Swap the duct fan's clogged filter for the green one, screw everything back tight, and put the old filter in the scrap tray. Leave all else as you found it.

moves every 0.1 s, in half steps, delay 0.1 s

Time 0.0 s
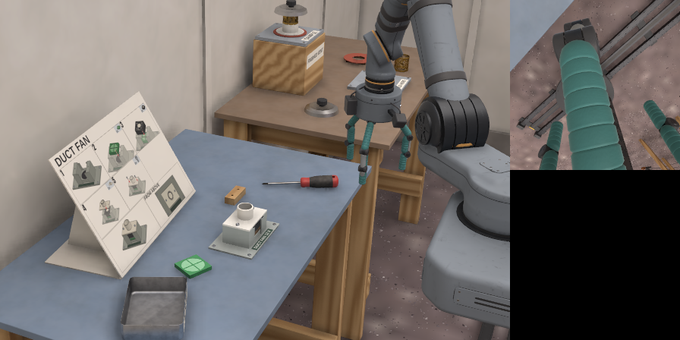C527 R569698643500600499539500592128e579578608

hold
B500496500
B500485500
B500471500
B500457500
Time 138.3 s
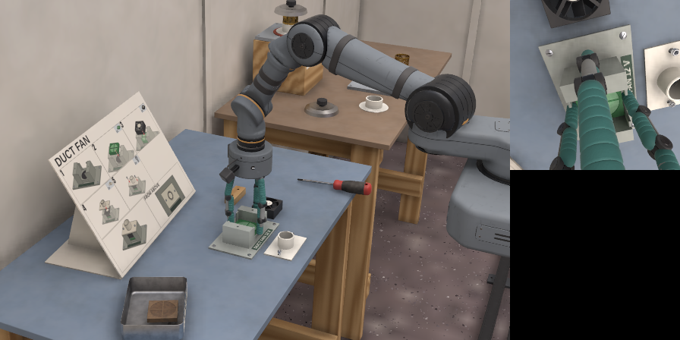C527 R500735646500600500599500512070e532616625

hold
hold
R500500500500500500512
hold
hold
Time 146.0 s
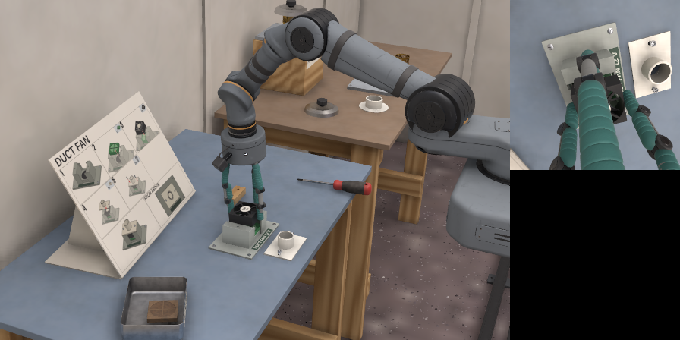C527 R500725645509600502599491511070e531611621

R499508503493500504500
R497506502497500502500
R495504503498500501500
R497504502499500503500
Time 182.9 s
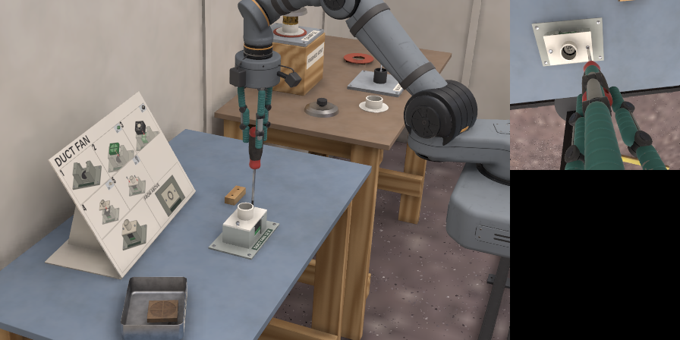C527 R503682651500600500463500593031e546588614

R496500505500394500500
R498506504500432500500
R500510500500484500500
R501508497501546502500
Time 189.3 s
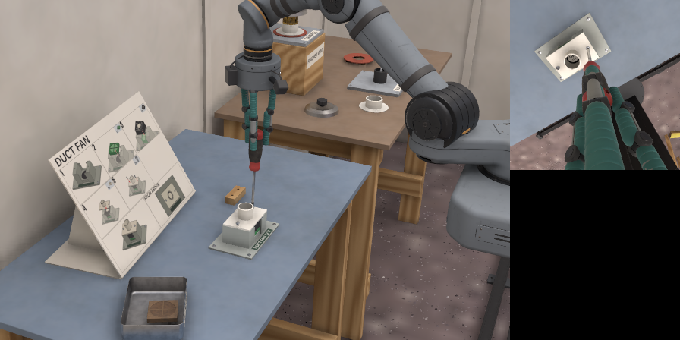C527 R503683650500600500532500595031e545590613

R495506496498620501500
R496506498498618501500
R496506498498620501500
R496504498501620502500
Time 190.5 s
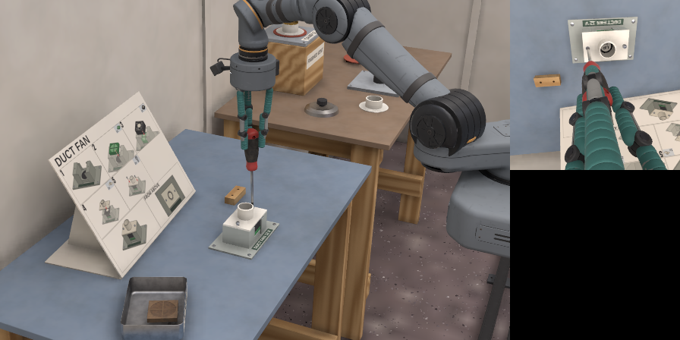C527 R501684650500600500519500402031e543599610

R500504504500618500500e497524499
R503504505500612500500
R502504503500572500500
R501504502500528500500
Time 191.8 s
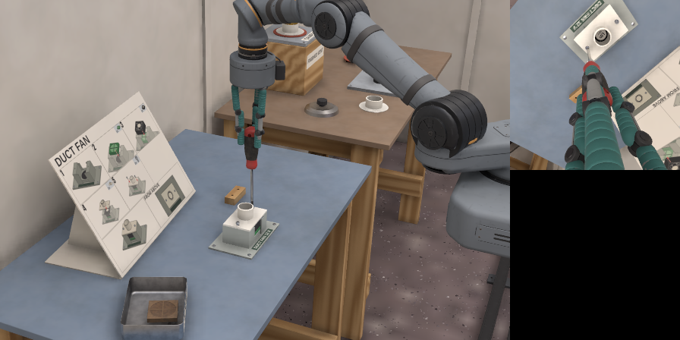C527 R501683650500600500473500404031e543601610

R501498495500384500500e504488495
R503500494500384500500
R504500495500386500500
R503500498500384500500
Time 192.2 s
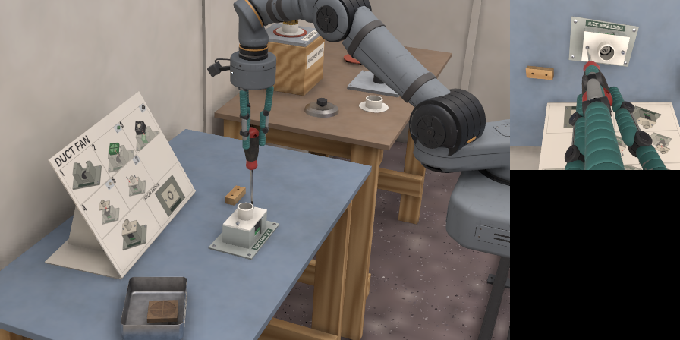C527 R501683649500600500556500417031e543598610

R504500500500384500500
R506500499499384498500
R506498499500384500500
R505498501500384500500
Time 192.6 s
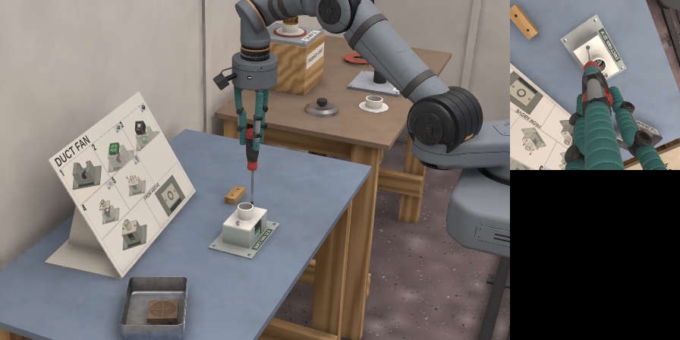C527 R502683649500600500599500489031e544594611

R505498504500384500500
R504500502499386498500
R504500502499384498500e503494505
R503500505500384500500
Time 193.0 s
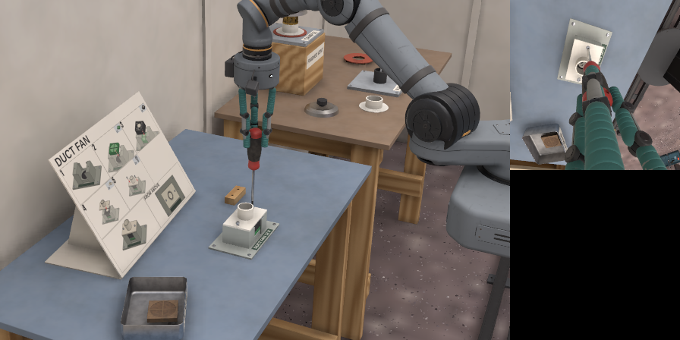C527 R503683649500600500573500568031e545590613

R503500505500384500500
R501500506500384500500
R499500505500386500500
R498500504500384500500
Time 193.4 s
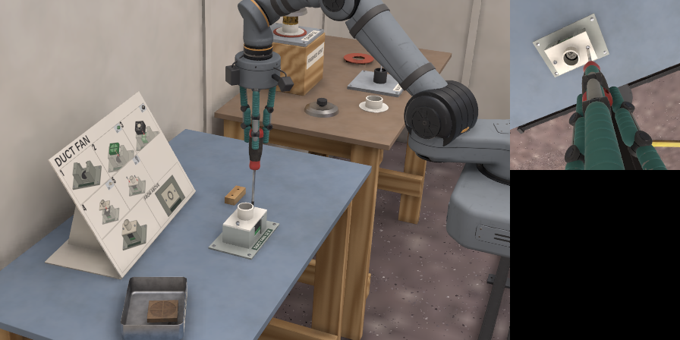C527 R503683650500600500495500600031e545589615

R498500504500384500500
R498500504500392500500
R497506502500432500500
R498512501
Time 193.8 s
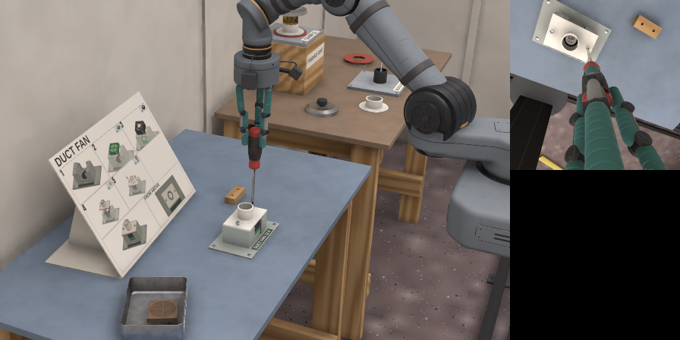C527 R503683651500600500422500563031e546587617

R499510498500496500500
hold
hold
hold
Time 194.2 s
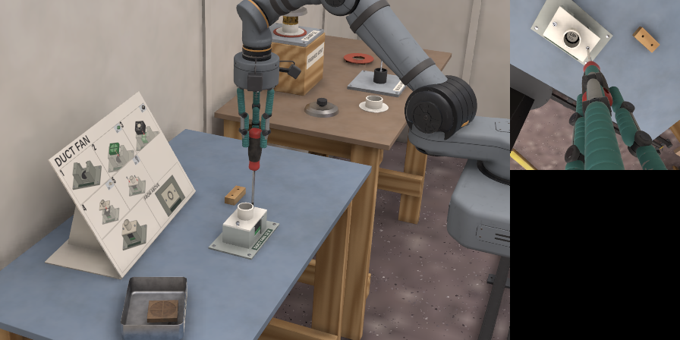C527 R503684651500600500416500553031e545588618

R502508499500550500500
R502508496500598500500e498510485
R502508496500616500500e497512483
R501508495500618500500
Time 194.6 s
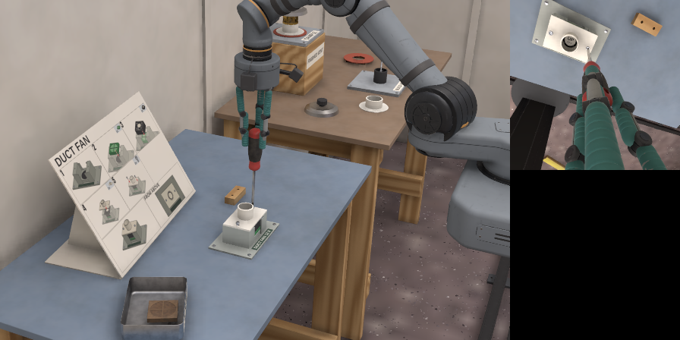C527 R503684651500600500439500579031e545588617

R501508495500620500500
R501508495498622501500
R500508496498620501500
R497508495498620501500
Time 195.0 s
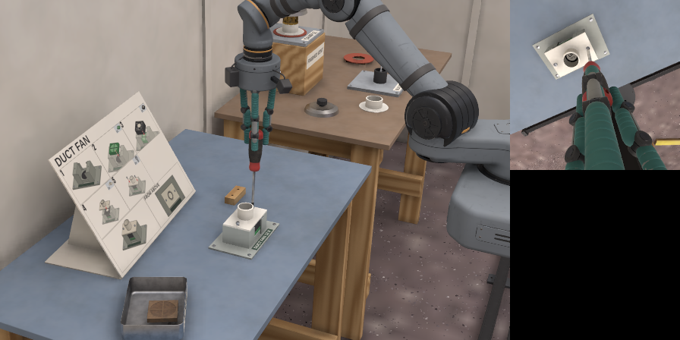C527 R503684650500600500521500598031e545590614

R497508495500620500500
R495508496500620500500
R496508498498620501500e497522490
R495508499498620501500
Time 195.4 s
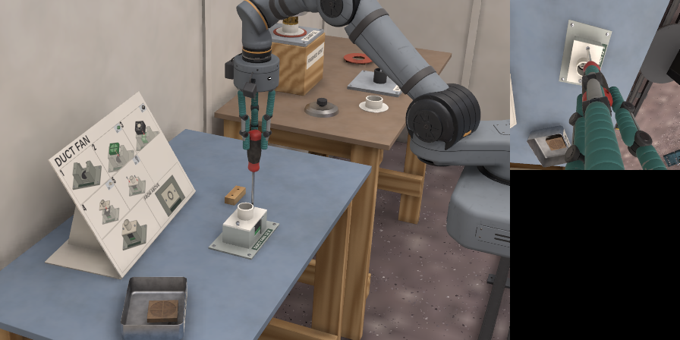C527 R503684649500600501588500547031e544592612

R495508499498620501500
R495508499500620500500
R496508500498620501500
R497508502498620501500
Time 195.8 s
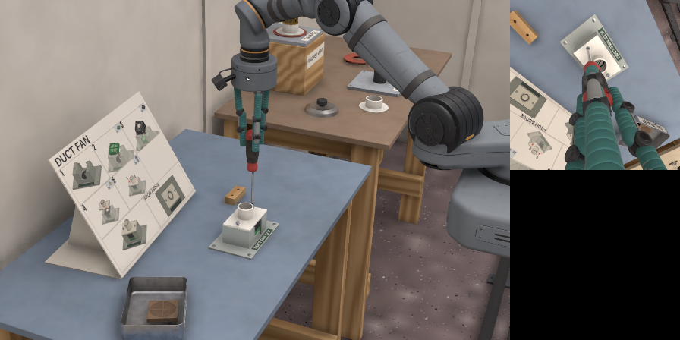C527 R502684649500600500592500462031e543596611

R497506502498620501500
R497506502500620500500
R498506504500620500500
R500506504500620500500e497526499
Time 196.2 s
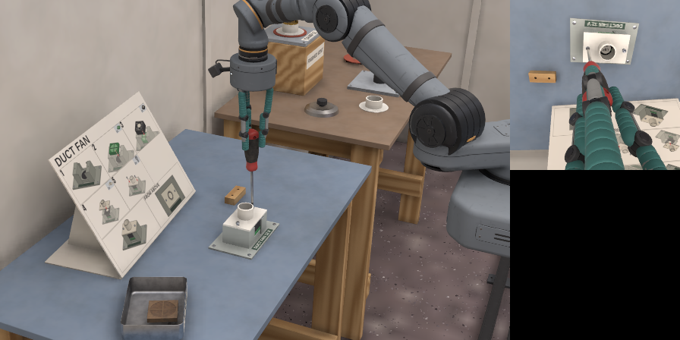C527 R501684650500600500530500405031e543599611

R500506504499620503500
R502506503501612502500
R501506502500570500500
R498506501500526500500
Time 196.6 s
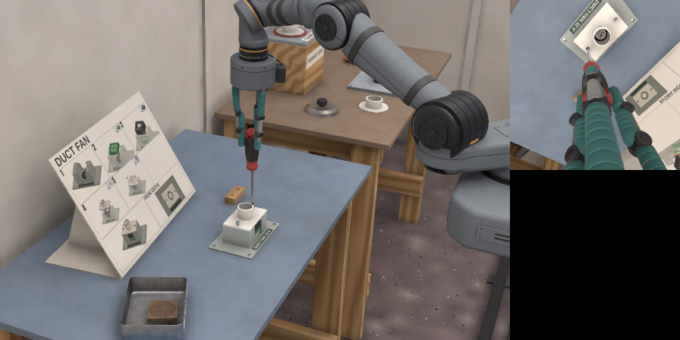C527 R501684651500600500442500418031e542603610

hold
hold
R500500500498496501500
R499494498500484500500
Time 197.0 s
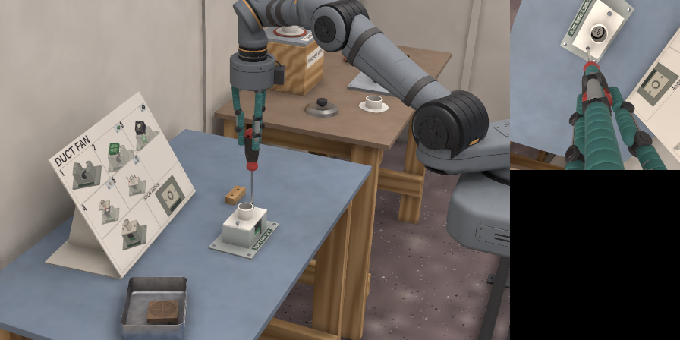C527 R501684651500600500439500421031e542603610

R498492497500446500500
R499494494500406500500
R502498496500388500500
R502500496500384500500
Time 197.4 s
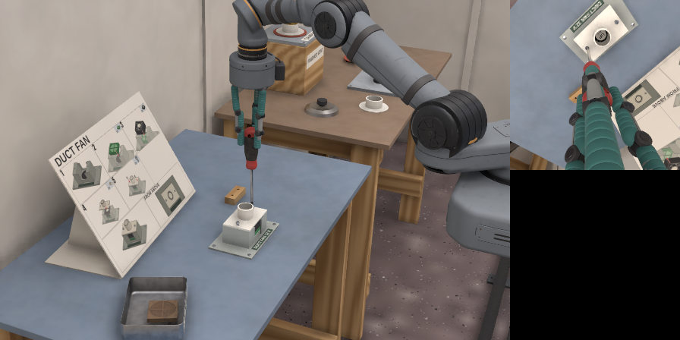C527 R501683650500600500473500404031e543601610

R502500496500384500500
R502498496500384500500e503488501
R505498497500386500500
R504500495500386500500
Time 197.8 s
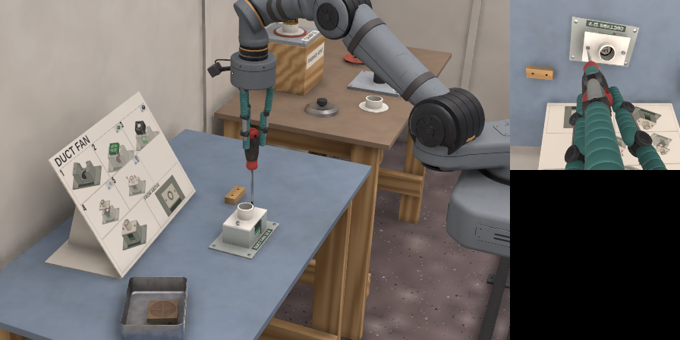C527 R501683650500600500556500417031e543597610

R503500498500386500500
R504500500499384498500
R505500501499384498500
R505500501500384500500
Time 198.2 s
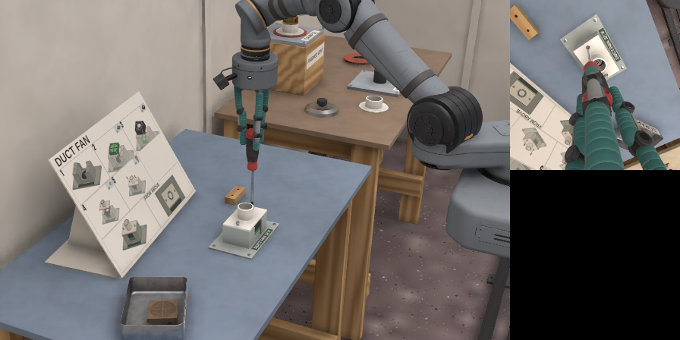C527 R502683649500600500599500489031e544593611

R505498504500384500500
R505498504500384500500e503494505
R503500505500384500500
R502500503500384500500
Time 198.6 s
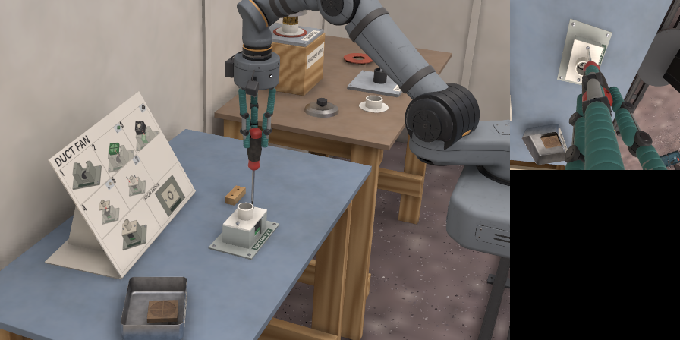C527 R503683650500600500573500568031e545591612

R500500504501386497500
R500500504499384498500
R499500505500384500500
R499498505500384500500
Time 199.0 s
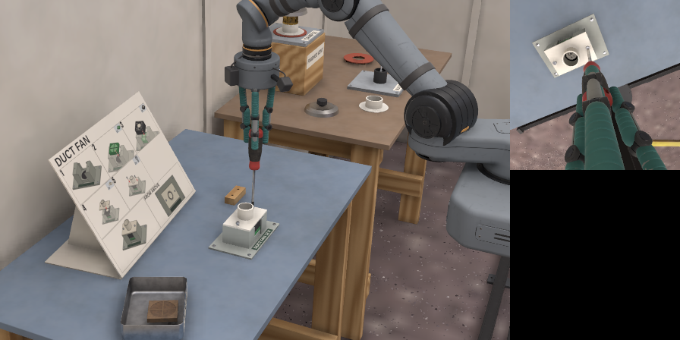C527 R503683651501600500495500600031e545589615

R497498502500384500500
R497500502500392500500
R498508501500432500500
R498514501
